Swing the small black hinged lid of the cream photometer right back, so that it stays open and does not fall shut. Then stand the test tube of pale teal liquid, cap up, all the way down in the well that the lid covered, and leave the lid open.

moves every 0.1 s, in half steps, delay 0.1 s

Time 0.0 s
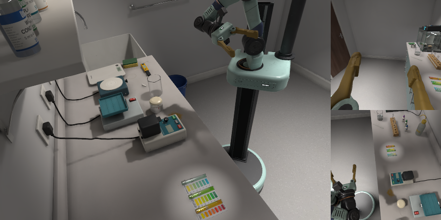C540 R561589438555507417419530449100e570555483

hold
R500506500
R500518500e500518500
R500532500e502536500
R500546500e500546500
R500554500e494546501
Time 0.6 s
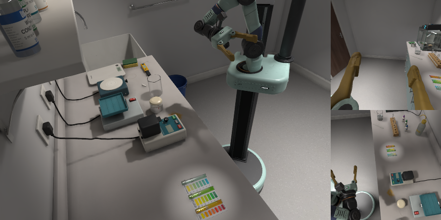C540 R561596438555507417419530449100e569561483

R500552500e494544501
R500544500e498542500
R500540500e502540500
R500538500e502540500
R500532500e506540499
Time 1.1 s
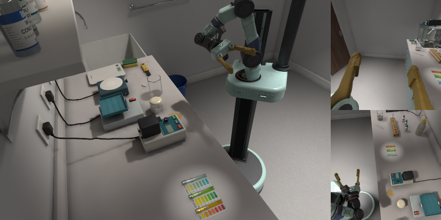C540 R561608438555507417419530449100e568572483

R500518500e510530499
hold
hold
hold
hold
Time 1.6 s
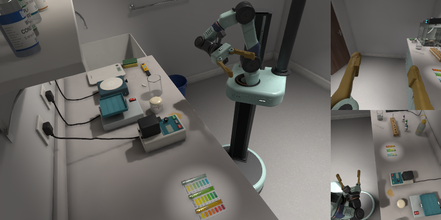C540 R561610438555507417419530449100e570576483

R492502497503506506500
R485506493505512514500
R479508488508518521500
R472510485510524525496
R464510481512526523500
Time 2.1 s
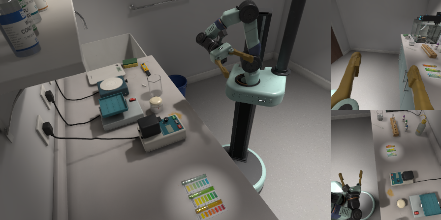C540 R557612436543519412410521461100e575575482

R460510480512528521493
R456512478512530521500
R450514477512532519497
R443514475512534515500
R439514474509536511496
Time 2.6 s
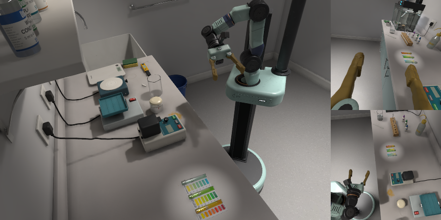C540 R544615430513534407401507489090e583575481

R433516474509536507500
R431518473509536505496
R429518473508538503500
R429518475508540501497
R431518477506540497500
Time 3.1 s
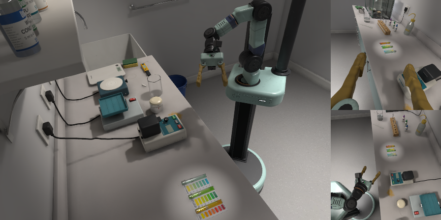C540 R526619423481542411403502522079e584575482

R434520478506538497496
R436522482508538495500
R438522484507538493496
R442522486507538493500
R446524485507538493497
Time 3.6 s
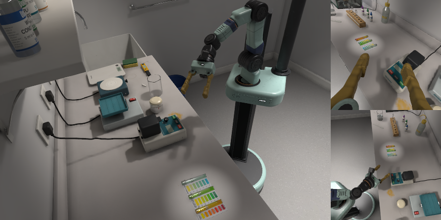C540 R509625418455549425416504554071e578575480

R450526487507538493500
R453528491507538493496
R455528492507538493500
R459532492507536493497
R465534493509536493500
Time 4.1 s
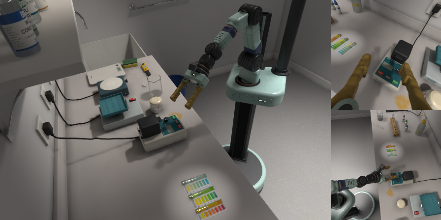C540 R497632415436556448439505579061e571576473

R470538497509536493497
R476542498511536493500
R482542500511534493500
R492526501508520495500
R498510500502508498500
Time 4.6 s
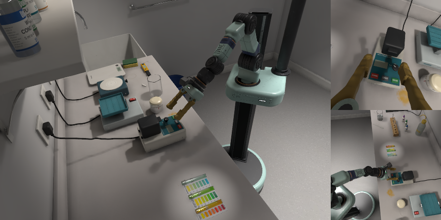C540 R491642415428564473464500593058e565581463

hold
hold
R490508501500498500460
R478520502500500500460
R468530501500500500460
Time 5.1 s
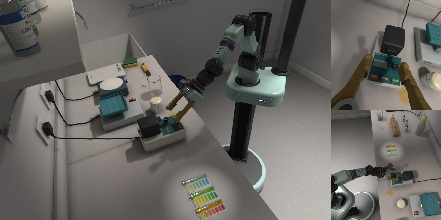C540 R489644415428564473465500594058e563582462

R462534502
R462534498500500500460
R465530493500500500480
R473514493
R479496494
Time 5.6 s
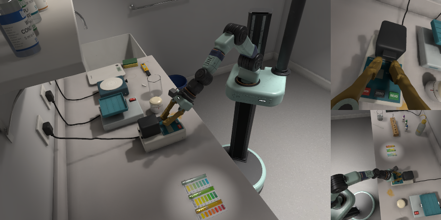C540 R480652414429565474465500594008e555588458

R483478494
R481466494498500502500
R475460490497500508500
R467458487494500517500
R460458486492500525500
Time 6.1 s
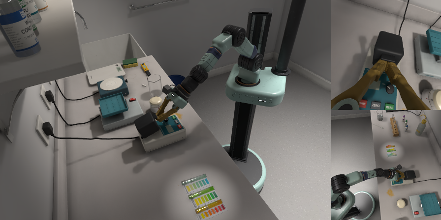C540 R473644412425560472465500594000e554589458

R456458484491500527500
R454460480488500525500
R452464481490500525500
R450472481490500525500
R448480479490500523500
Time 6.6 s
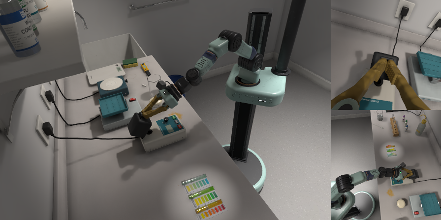C540 R461635408413539468465500594000e550594456

R446488479490500525500
R448496481490500525500
R456504482492500523500
R466508485494500519500
R473508489493500515500
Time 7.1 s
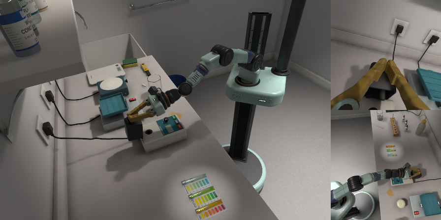C540 R449634403408518466465500594000e542607452

R479508490495500513500
R483508494
R487508495
R494506497
hold
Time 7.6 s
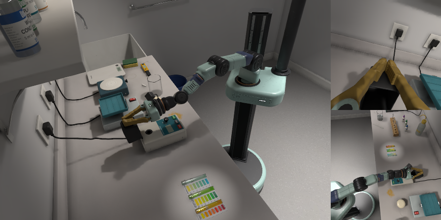C540 R445636401407513466465500594000e539615450

R500500500
hold
R502498500
R518488494
R539480486502498496500
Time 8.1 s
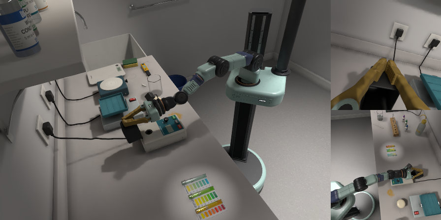C540 R446635401407513466466500594000e540613450

R564480472503498492500
R582484458505498487510
R589498445506496483509
R591508441508496481522
R589512439508496483500
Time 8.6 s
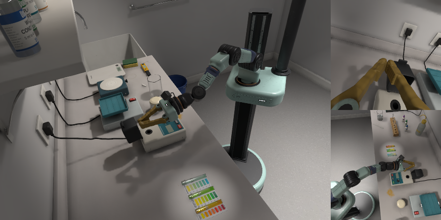C540 R467633389410525464463500593000e551601446

R589514439506496483536
R589520439506496483500
R587526439508496483530
R583540444508496481500
R579554446506496481500
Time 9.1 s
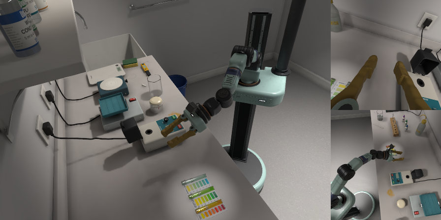C540 R490639374416540464461499592038e561602439

R572568453506496483500
R562578460506496483500
R553578467506496483500
R546574473507496485500
R536560478
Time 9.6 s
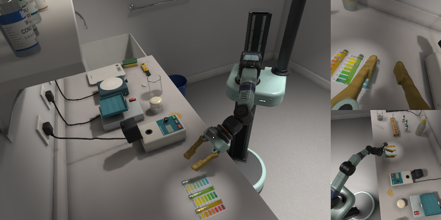C540 R506658363424554465458500591038e566614431

R525544486502498496500
R513524491
R504508498500500498500
hold
hold
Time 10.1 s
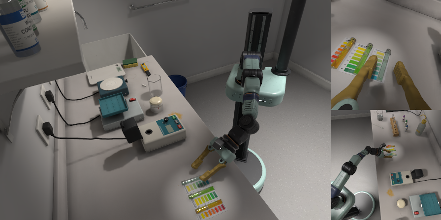C540 R509664361425556465458500591038e567619430

hold
R500504498
R498508498
R498510498
R498510498500498500497
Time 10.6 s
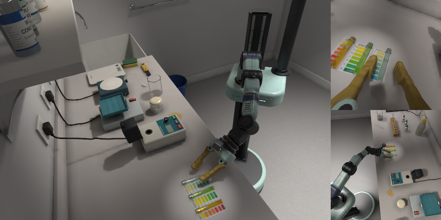C540 R509666361425556465458500591038e567621429

R498510498
R498510498
R500510498
R500510498
R500510500
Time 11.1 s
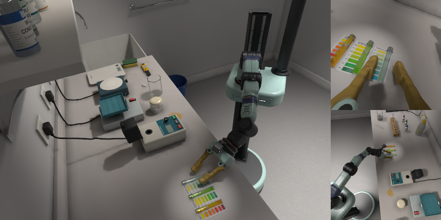C540 R509669361425556464457500590035e567623429

R500510500
R500510500
R500510500500500500497
R500510500
R500510500
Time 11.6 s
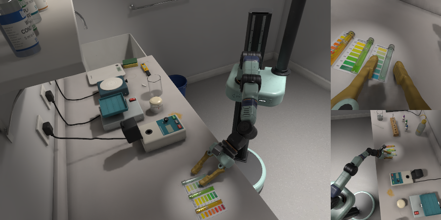C540 R509671361425556464457500590035e567625429

R500500500
hold
hold
hold
hold
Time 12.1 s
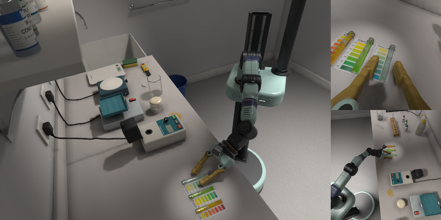C540 R509671360425556464457500590032e567625429

hold
R498500500500500500476
hold
hold
hold
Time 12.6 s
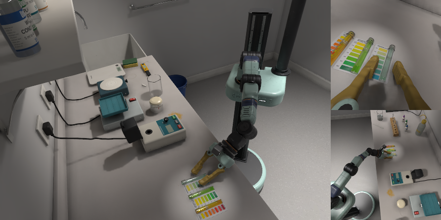C540 R509671360425556464457500590032e567625429

hold
hold
hold
hold
hold
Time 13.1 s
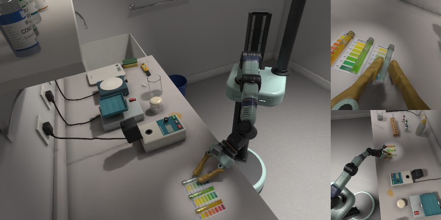C540 R509671361425556464457500590012e567625429

hold
R500494500
R500484500
R500472500
R500462502
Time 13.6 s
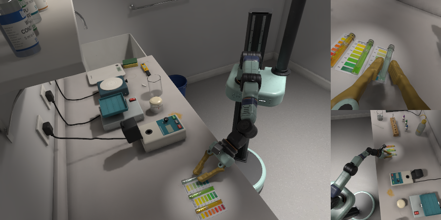C540 R509668360425556464457500590012e567623429

R500458502
R500466500
R500478500
hold
hold
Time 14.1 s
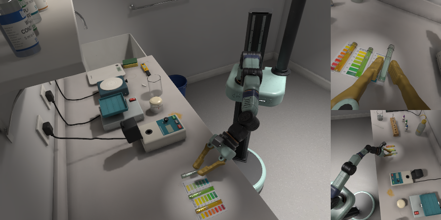C540 R509660361425556464457500590012e567618430

hold
R501498508506494501500
R502498518514486501500
R505500530520478500500
R508502537524472500500
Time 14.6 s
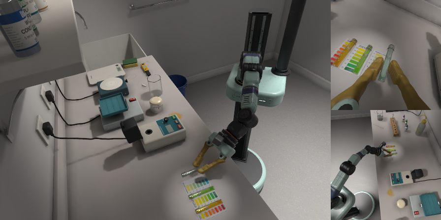C540 R509660364428559462448492585012e567610432

R508502543522468500500
R509502547520468498500
R511504551518466496500
R511504553516464494500
R512504557513464493500
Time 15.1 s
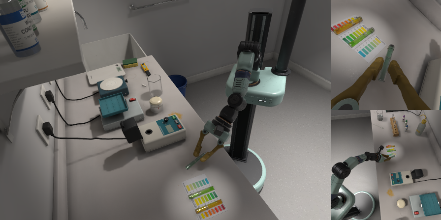C540 R512660376443567452425480562012e564594443

R512504561511464493500
R512504565507464491500
R513504569505464489500
R511506575503464488500
R510508581499464486500
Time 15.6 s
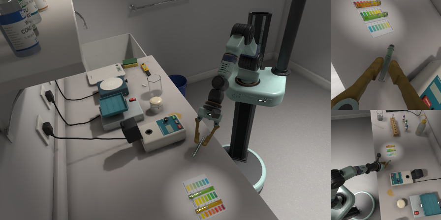C540 R515660393467573441407484532012e561585458

R506510586496466482500
R501508588492466481500
R492510587490468481500
R488510586486468481500
R484508582485468485500
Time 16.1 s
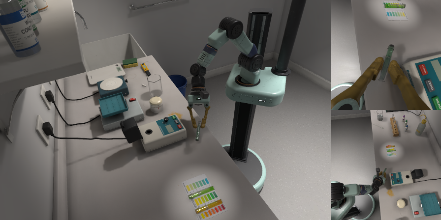C540 R515662416499570428400502503012e551586471

R481508578483468490500
R481508572483468494500
R481508568484466498500
R480510562486464503500
R482514558488464505500
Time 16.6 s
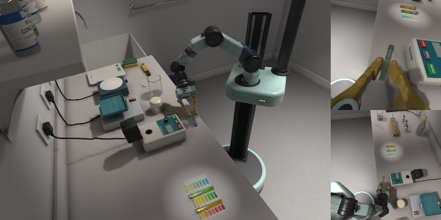C540 R511664436526558423404505471012e537599481

R486522546493468507500
R491530531497474506500
R495530515498484504500
R498526504
R498516500
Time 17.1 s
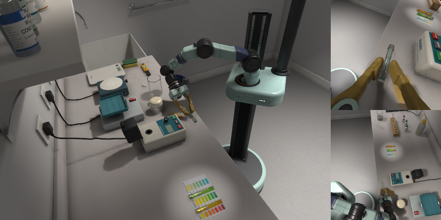C540 R510670443539556427412500453012e531611484

R498506500500500500520
hold
hold
hold
hold
